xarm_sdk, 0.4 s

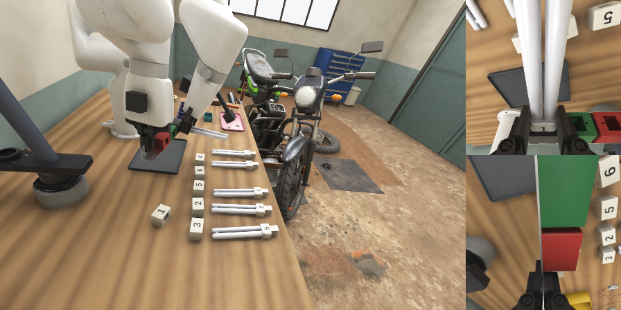R 202 29 158, -5 -17 -98, 95 -31 1, 1. L 289 137 163, -31 10 -94, -30 -95 0, 31. Camera 317 -411 442, 17 81 -56, 98 -10 16
right.set_servo_cartesian([201.7, 29.4, 158.1, 179.7, 10.0, 71.7])
right.set_gripper_position(13)
left.set_servo_cartesian([289.5, 136.7, 162.5, -180.0, 19.3, -17.6])
left.set_gripper_position(295)

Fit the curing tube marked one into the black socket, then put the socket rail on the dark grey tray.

right.set_servo_cartesian([203.7, 29.1, 158.7, 180.0, 10.1, 73.9])
right.set_gripper_position(1)
left.set_servo_cartesian([288.3, 137.3, 161.8, -180.0, 19.4, -15.7])
left.set_gripper_position(0)
